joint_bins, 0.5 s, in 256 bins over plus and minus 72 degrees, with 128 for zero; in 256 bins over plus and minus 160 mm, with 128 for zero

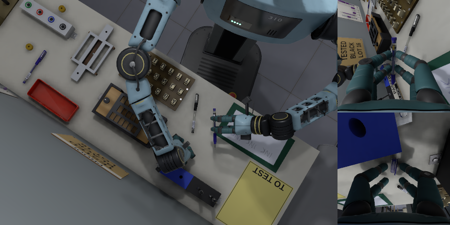R joints 75 16 -96 59 96 -78 161, 510 -73 20, -21 12 -97, -49 -87 0, 23, tips 18 -19 131, 19 20 131, -19 20 131, -19 -20 131. L joints 8 35 -32 123 66 -59 -24, 394 9 112, 19 -80 -56, -34 49 -81, 3, tips 19 9 131, 19 -10 131, -19 -10 130, -19 9 130. Torso joints 712. Base. Camera 525 -109 1186, -11 -4 -99, -32 95 -1

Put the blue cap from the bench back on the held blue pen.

128 128 128 128 128 128 128 52 128 128 128 128 128 128 128 128 128 128 128 128 131 133 123 125 145 139 48 0 128 128 128 128 128 128 128 128 128 128 128 128 128 128 128 128
